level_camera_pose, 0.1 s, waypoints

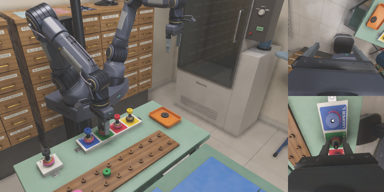R -161 581 721, 0 100 0, -67 0 74, 42. L 161 364 1141, 0 100 0, -54 0 -84, 110. Base. Camera 624, 1 50 86, 100 -1 0
R460645430500600500433500574042 L540591535500600500446500416110 B500500500

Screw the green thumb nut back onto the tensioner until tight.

R460633430500600499433501574039 B501500500
